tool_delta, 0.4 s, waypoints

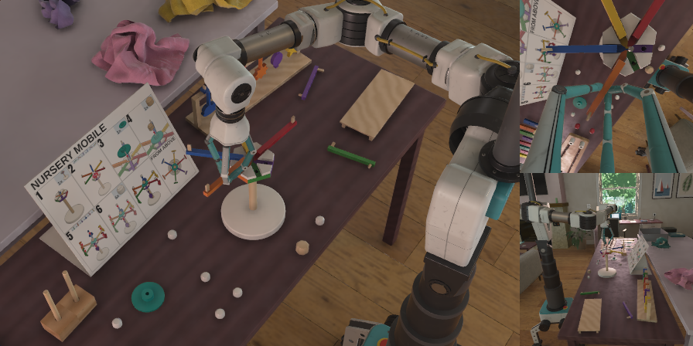R -80 1326 1014, -6 100 -2, 76 3 -64, 5, tips 0 -13 198, 3 6 196, -4 6 197. Base. Camera 1574, -1 79 61, 100 1 0

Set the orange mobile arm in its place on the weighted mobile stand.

R503501525502502500548t500538482i465475476m537475476 B500500500
